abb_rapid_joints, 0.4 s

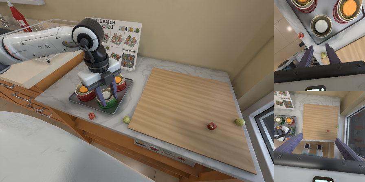R joints 155 11 -89 64 129 -116 63, 348 -51 536, 34 0 -94, 0 -100 0, 128. L joints 86 65 -76 130 -85 99 -44, 342 257 104, 0 1 -100, 95 -32 0, 48. Torso joints 316. Head 25 48. Camera 141 33 464, 61 28 -74, 42 -91 0
T_ROB_R: MoveAbsJ [155.0,10.7,-89.3,63.9,128.7,-115.6,62.6], vmax, fine, tool0;
T_ROB_R: g_MoveTo 128.0;
T_ROB_L: MoveAbsJ [85.6,65.3,-75.7,129.9,-85.1,99.3,-44.0], vmax, fine, tool0;
T_ROB_L: g_MoveTo 47.7;
Set_torso [316.3];
Set_head [25.0,48.0];

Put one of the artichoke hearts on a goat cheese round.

T_ROB_R: MoveAbsJ [154.8,11.1,-89.3,64.9,128.8,-115.1,63.1], vmax, fine, tool0;
T_ROB_L: MoveAbsJ [83.5,51.2,-79.7,131.8,-89.7,96.4,-19.3], vmax, fine, tool0;
Set_torso [319.4];
Set_head [24.9,48.0];
